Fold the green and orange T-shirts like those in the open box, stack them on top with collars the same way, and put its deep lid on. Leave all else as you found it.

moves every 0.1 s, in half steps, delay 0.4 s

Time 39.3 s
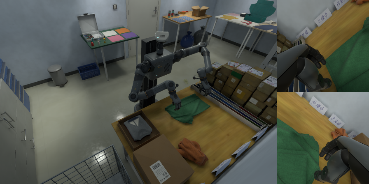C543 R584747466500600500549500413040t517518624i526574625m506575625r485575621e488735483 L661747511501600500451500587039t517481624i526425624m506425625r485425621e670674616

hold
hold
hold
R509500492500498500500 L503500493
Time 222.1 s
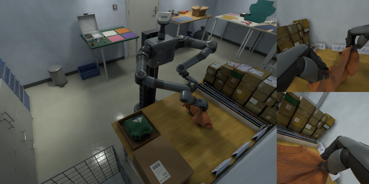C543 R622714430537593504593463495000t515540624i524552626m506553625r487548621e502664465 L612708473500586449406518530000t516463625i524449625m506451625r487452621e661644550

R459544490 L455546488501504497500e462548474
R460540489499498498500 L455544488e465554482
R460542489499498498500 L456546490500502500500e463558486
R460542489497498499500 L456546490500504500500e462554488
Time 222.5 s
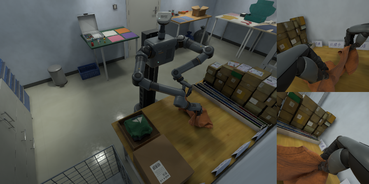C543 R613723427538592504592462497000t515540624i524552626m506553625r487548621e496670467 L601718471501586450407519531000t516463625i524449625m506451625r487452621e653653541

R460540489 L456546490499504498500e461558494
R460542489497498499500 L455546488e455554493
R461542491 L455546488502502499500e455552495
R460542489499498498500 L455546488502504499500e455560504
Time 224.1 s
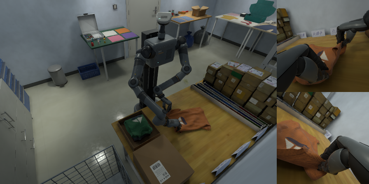C543 R578761418542591502591458504000t515540624i524552626m506553625r487548621e490690478 L562759459499587450411523541000t516463625i524449625m506451625r487452621e612697539

hold
hold
hold
R500500500 L498500501
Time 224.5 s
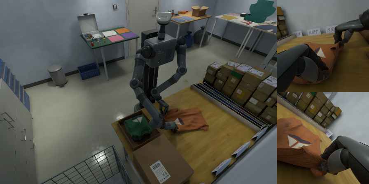C543 R573766416542591503590458506000t515540624i524552626m506553625r487548621e493692479 L555765458497586449413523543000t516463625i524449625m506451625r487452621e604702542

hold
R502500499
R501500497
hold
R500500500
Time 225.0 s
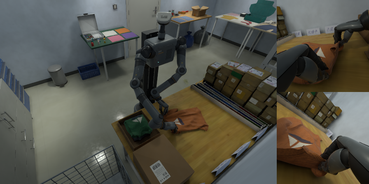C543 R573767416542591503590458506000t515540624i524552626m506553625r487548621e493692478 L555765457497586449413523544000t516463625i524449625m506451625r487452621e604702543

L500500500
hold
Lt504467485m500509495
L500496500t503478491i499508497m500501498r499493501
L498492501t501501497i501491500m500491498r498479502
L498492501t500518499i502481500m500479501r498478501
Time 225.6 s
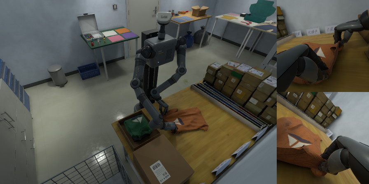C543 R573767416542591503590458506000t515540624i524552626m506553625r487548621e494692478 L555765457497586449413523544000t516463625i524449625m506451625r487452621e604702543

L499492503t500522500i502478499m500476500r498480500
L499490503t500517500m500484500r499491498
L498490501t500506500i501493500r500496498
L498490501i500499500
L498486501502502499500
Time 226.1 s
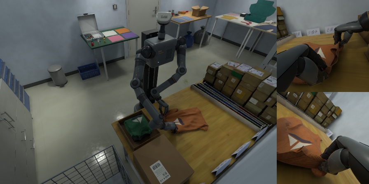C543 R573767416542591503590458506000t515540624i524552626m506553625r487548621e494692478 L555764458497586449413523544008t517466623i525441625m506441624r486435623e604702542

L504462500504506500500t500499500
L512434497507508503500
L518426498508510502500e557476486
L523432495509512499500e554472485
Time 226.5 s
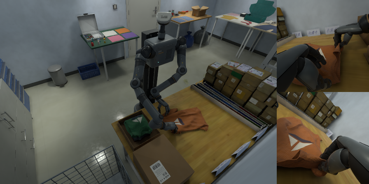C543 R573767416542591503591458506000t515540624i524552626m506553625r487548621e494692478 L554762458497586449413523544041t517482624i526425625m506425624r485425621e605702542

L530440491509514499500e554474492
L536446489511516498500e556474495
L546448487510516496500e560470498
L554450485508516495500e560468502
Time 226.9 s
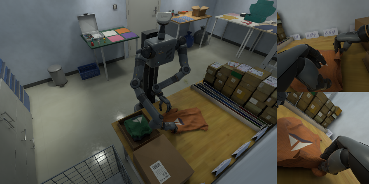C543 R573767416542591503590458506000t515540624i524552626m506553625r487548621e494692478 L556750458493588453416520550040t517481624i526425625m506425624r485425621e614698540

L562452482510516496500e563466506
L567456482510516496500e563464510
L570458480510516496500e562462513
L573460478510516496500e559462515
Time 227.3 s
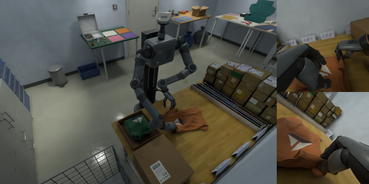C543 R573767416542591503590458506000t515540624i524552626m506553625r487548621e494692478 L564738456490591461422517561040t517481624i526425625m506425624r485425621e626692539

L576464478510516496500e554462518
L576464478510516496500e550460520
L576468478510516496500e546462521
L574470479510516496500e541464519
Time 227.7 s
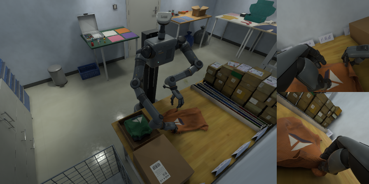C543 R573767416542591503590458506000t515540624i524552626m506553625r487548621e494692478 L579728452488594469431514571040t517481624i526425625m506425624r485425621e640684541

L571474481508516495500e535464518
L569476483507516493500
L570478484507514493500
L570478487507514493500
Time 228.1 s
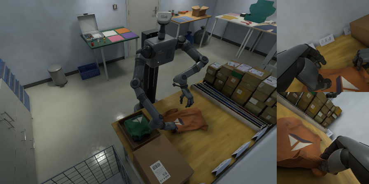C543 R573767416542591503590458506000t515540624i524552626m506553625r487548621e494692478 L596721448487597478441511580040t517481624i526425625m506425624r485425621e651676546

L571478486507514493500
L571480486507514493500
L571482486507514493500
L573482485507514493500e513468509
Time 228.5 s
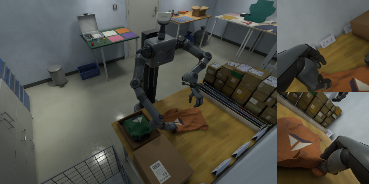C543 R573767416542591503591458506000t515540624i524552626m506553625r487548621e494692478 L611715445489598485452508587040t517481624i526425625m506425624r485425621e657669549

L576486486507514493500e509468504
L574488487505514492500
L568490488505512492500
L557492490506510494500
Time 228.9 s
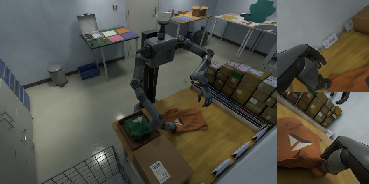C543 R573767416542591503591458506000t515540624i524552626m506553625r487548621e494692478 L627711442493599492462505592040t517481624i526425625m506425624r485425621e661663552

L543494494504508495500
L530496495502506496500
L515498498
L504500500
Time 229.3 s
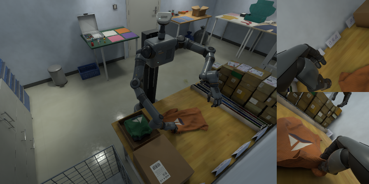C543 R573767416542591503591458506000t515540624i524552626m506553625r487548621e494692478 L644708439498600497472502596040t517481624i526425625m506425624r485425621e662657553

hold
hold
hold
L500504500
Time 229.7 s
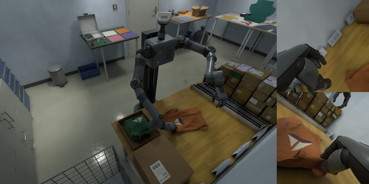C543 R573767416542591503591458506000t515540624i524552626m506553625r487548621e494692478 L651708439500600500477500597040t517481624i526425625m506425624r485425621e662656552

R500498500e490504499 L500510500e500508500
Re485510498 L500516500e500516500
Re480514498 L500520500e500520500
Re480514498 L500524500e500524500
Re480516498 L498528501e501530502
Re477518498 L498532501e500534500
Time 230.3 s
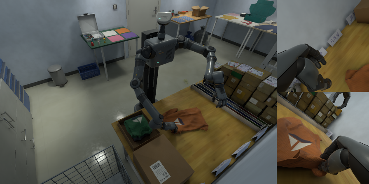C543 R573767416542591503590458506000t515540624i524552626m506553625r487548621e493693478 L651709438500600500476500597040t517481624i526425625m506425624r485425621e662657552

R501498502e477520498 L500536500e500538500
Re477520498 L503538501e500538500
Re480522498 L501540502e500540500
Re480522498 L500542500e500540500
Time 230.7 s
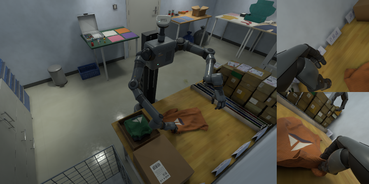C543 R573767416542591503591458506000t515540624i524552626m506553625r487548621e489696478 L651714438500600500476500597040t517481624i526425625m506425624r485425621e662662552

Re482522497 L500542500e500542500
Re482520497 L500542500e500542500
Re483520496 L498542501e500542500
Re485522498 L498540501e500542500
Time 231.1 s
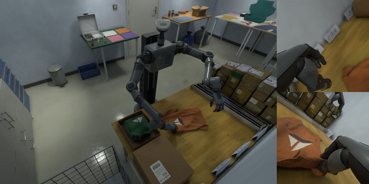C543 R573767416542591503591458506000t515540624i524552626m506553625r487548621e484700477 L651723439500600500476500597040t517481624i526425625m506425624r485425621e662671552

Re486522500 L500536500e500540500
Re487520499 L500534500e500538500
Re489518497 L500532500e500534500
Re492516498 L500528500e500528500
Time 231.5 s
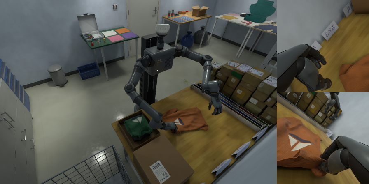C543 R573767416542591503591458506000t515540624i524552626m506553625r487548621e480705477 L651733439500600500476500597040t517481624i526425625m506425624r485425621e662680552

R501500502e494512499 L501524502e500524500
Re496510500 L501518502e500518500
R498502501e497508499 L500514500e500514500
Re497506499 L500508500
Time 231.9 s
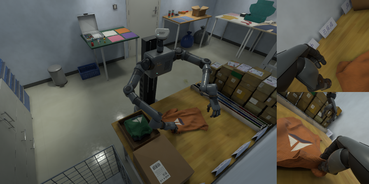C543 R573767416542591503591458505000t515540624i524552626m506553625r487548621e477709476 L651740438500600500476500597040t517481624i526425625m506425624r485425621e662688552

R500500500
hold
hold
hold
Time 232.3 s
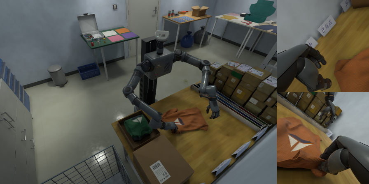C543 R573767416542591503591458505000t515540624i524552626m506553625r487548621e476712476 L651745439500600500476500597040t517481624i526425625m506425624r485425621e662693552

L500502500
hold
hold
L498502497500506500500i500501500r500502500
L496506490500512500500t500495499i500503499m500501500
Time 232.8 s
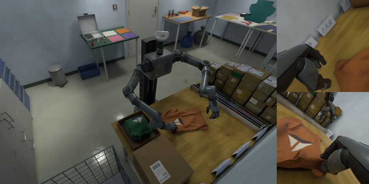C543 R573767416542591503590458505000t515540624i524552626m506553625r487548621e476712476 L651745439500600500476500597040t517481624i526425625m506425624r485425621e662693552

L494510483499516498500t500498500i500502500
L492512479501520497500t500496500i500502500
L492516479501524497500t501491499i500505499m500502500
L492520479499524498500t500499500i500501500m500500501
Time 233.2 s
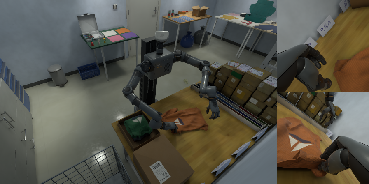C543 R573767416542591503590458505000t515540624i524552626m506553625r487548621e476712476 L651745438500600500479500598039t517481623i526426625m506425624r485426621e662693552

L494522480499522498500t500503500i500499500m500501500
L493524481501522497500m500501500
L490526480501524497500
L491526482499524498500
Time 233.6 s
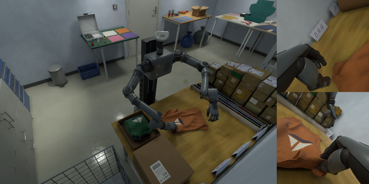C543 R573767416542591503590458505000t515540624i524552626m506553625r487548621e476712476 L649749433502600500495500600029t517474623i526430624m506427624r485427621e659694548

L493528481499522498500
L493528481499522498500
L491530482501518497500
L491532482501512497500
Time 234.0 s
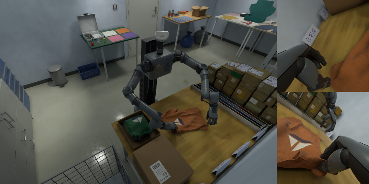C543 R573767416542591503590458505000t515540624i524552626m506553625r487548621e476712476 L647754429503600500513500599034t517478623i526428624m506428624r485427621e654697543

L491536482
L493540485
L496540490
L500534496
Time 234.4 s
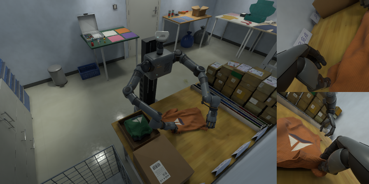C543 R573767416542591503591458505000t515540624i524552626m506553625r487548621e476712476 L646761425504600499527499596034t517479623i526428624m506428624r485427621e647700537

L500524500
L500516500
L500508500
hold
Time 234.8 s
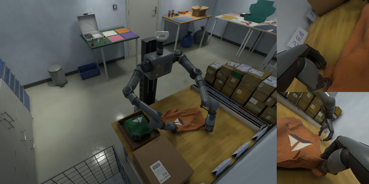C543 R573767416542591503591458505000t515540624i524552626m506553625r487548621e476712476 L644769422505600499529499596034t517479623i526428624m506428624r485427621e638703532

hold
Lt500500501i500499501
Li500498501
Lt500498500i500501500m500502500r500502500
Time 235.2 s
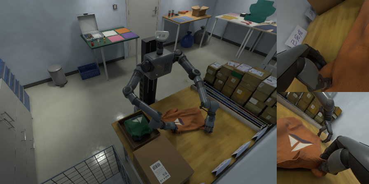C543 R573767416542591503590458505000t515540624i524552626m506553625r487548621e476712476 L644772422505600499528500596034t517479623i526429624m506428624r485427621e635705531

Lt500494500i500505500m500505500r500504500
Lr500504500
Li500505500m500505500r500504500
Lt500495500i499506500m500505500r500504500
Lt500495500i499506500m500505500r500504500
Lt500495500i499506500m500505500r500504500
Lt501494500i499507500m500505500r500504500
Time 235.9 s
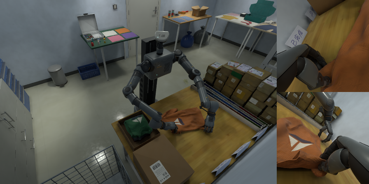C543 R573767416542591503590458505000t515540624i524552626m506553625r487548621e476712476 L644772422505600499528500596026t516475624i525432625m506432624r485431621e635705531

Lt501494500i499507500m500505500r500504500
Lt500494500i499508499m500505500r500504500
Lt500494500i499508499m500505500r500504500
Lt500494499i499507499m500505500r500504500
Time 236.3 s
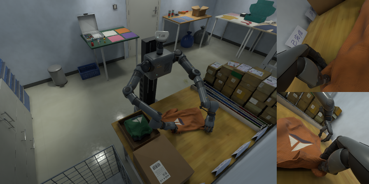C543 R573767416542591503590458505000t515540624i524552626m506553625r487548621e476712476 L644772422505600499528500596015t516470624i525438625m506438624r486436621e635705531

Lt500493499i499506499m500505500r500504500
Lt500497499m500506500r500504500
Lm500507499r500505500
Lt501491497i500505498m500503498r501507500
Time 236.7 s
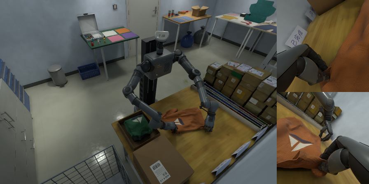C543 R573767416542591503590458505000t515540624i524552626m506553625r487548621e476712476 L644772422505600499528500596002t516464624i524447625m506444625r486441621e635705531

Lt502479493i499510496m500505496r501507500
Lt504470488i499516493m500507495
Lt504467486i499518492m500508495
Lm500508496
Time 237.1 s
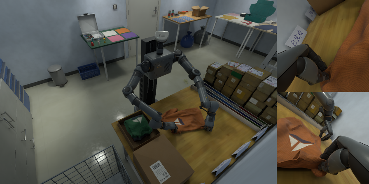C543 R573767416542591503590458505000t515540624i524552626m506553625r487548621e476712476 L644772422505600499528500596000t516465624i524449625m506449626r487447621e635705531

Lt505469486
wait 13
R502494496497500499500 L505490504498498501500
R503484493 L510476508497494502500
R505470492496500500500 L515456512497488502500e561478533
R506460491491498501500 L514442515496486505500e560468531
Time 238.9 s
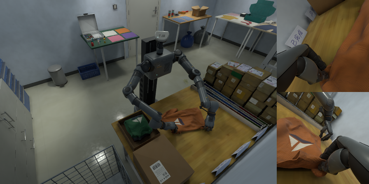C543 R573767416542591503590458505000t515540624i524552626m506553625r487548621e476712476 L644772422505600499528500596000t516462624i524448625m506448625r487453621e635705531

R507456489490498499500 L514436515495486503500e552472531
R509454485490498499500 L515436512495486503500e543474532
R511450484487498499500 L516436511495486503500
R511448484487498499500 L516436511494486501500
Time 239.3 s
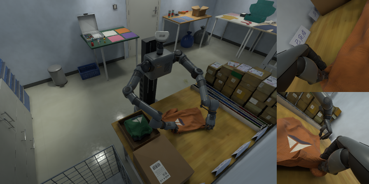C543 R573763415542591501590458506000t515540624i524552626m506553625r487548621e475711476 L646767423504600497524502597000t516462624i524448625m506448625r487453621e644703535

R511444484490498499500 L515436509494488501500
R511444484490498499500 L514434508495488503500
R512442481487498499500e506476491 L513436509495488503500
R513440480487498499500e510474489 L513436509494488501500
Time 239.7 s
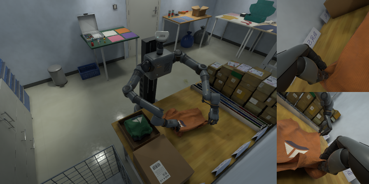C543 R575753411543590494590458511000t515540624i524552626m506553625r487548621e476707474 L649753426502600494513506599000t515462624i524448625m506448625r487453621e654697542

R514440482488498500500 L513436509494486501500
R513440483490498499500 L513434509494486501500
R513440483489498497500 L511436507494488501500
R513440483487498499500 L511436507494488501500
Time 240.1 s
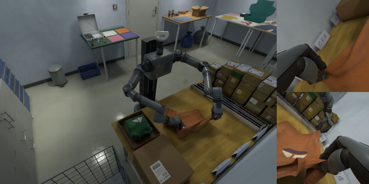C543 R578741407544589487589458517000t515540624i524552626m506553625r487548621e477703473 L652738428502599489503511599000t515462624i524448625m506448625r487453621e659692547

R511442484488498500500 L509436506494488501500e507468512
R511440484490498499500 L509434506496490500500e504468507
R512440485492498498500 L509434506494490499500e503474505
R512440485490498499500 L508436505493490497500
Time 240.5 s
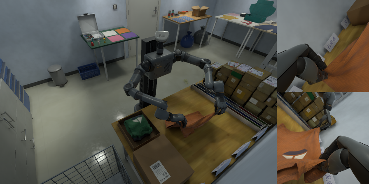C543 R581727403545587480589459521000t515540624i524552626m506553625r487548621e480699470 L655724429502599484493516599000t515462624i524448625m506448625r487453621e662687551

R512442485490498499500 L509436504494490499500
R512440485490500499500 L509434504494490499500
R512442485490500499500 L509434504494490499500
R513440487492498498500e521472492 L507434503492492498500
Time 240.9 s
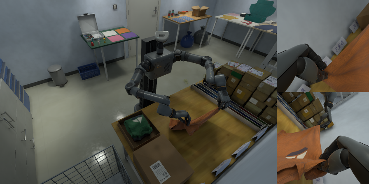C543 R584714399546585474588460526000t515540624i524552626m506553625r487548621e484694468 L657710431503598480485520597000t515462624i524448625m506448625r487453621e663681553

R513438487492498498500 L508434502492492498500e496472500
R513438487490498499500 L508434502494490499500
R513440487490498499500 L507434500494490499500
R511440488490498499500 L506436499493490497500
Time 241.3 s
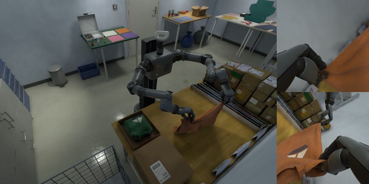C543 R587701396547582469587462530000t515541624i524552626m506553625r487548621e488690467 L659695431506597476478524594000t515462624i524448625m506448625r487453621e663676554

R511446491492498498500 L504440500493490497500
R509452492492500498500 L506448501494492499500
R507462493494500499500 L503462501496494500500
R506474494496500500500 L500474500497496499500
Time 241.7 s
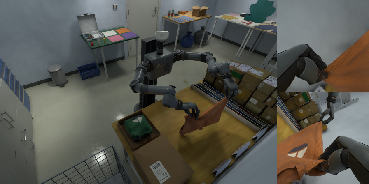C543 R590688393549580464586463534000t515541624i524552626m506553625r487548621e494684465 L661681431509596472472530591000t515462624i524448625m506448625r487453621e661670553

R503488498 L502488499
hold
hold
hold
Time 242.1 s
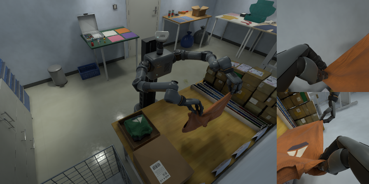C543 R592677391550577460586464537000t515541624i524552626m506553625r487548621e500680464 L662670431512594468466534588000t515462624i524448625m506448625r487453621e659666552

hold
R500498500
hold
hold
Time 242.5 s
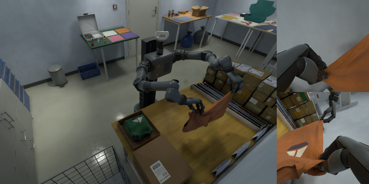C543 R593676390549577459586464537000t515541624i524552626m506553625r487548621e501679464 L662668431512594468466534588000t515462624i524448625m506448625r487453621e659666552

hold
hold
hold
hold
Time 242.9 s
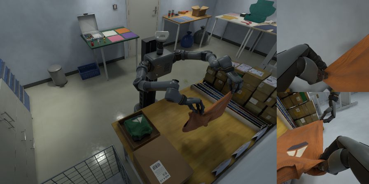C543 R593676390549577459586464537000t515541624i524552626m506553625r487548621e501679464 L662668431512594468466534588000t515462624i524448625m506448625r487453621e659666552

hold
hold
hold
R507500477496500498500 L508500479497498499500
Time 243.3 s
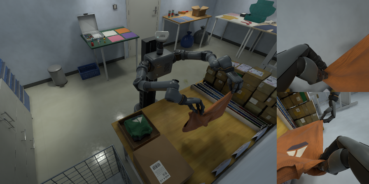C543 R593676390549577459586464537000t515541624i524552626m506553625r487548621e501679464 L662668431512594468466534588000t515462624i524448625m506448625r487453621e659666552

R515502453491500496500 L515502453496498498500
R521510435487500494500 L519510436495498496500e459498457
R521516432483500492500 L520516433491496494500
R513518457484500493500 L514518454493496493500
R501520483487500494500 L503520482497496495500
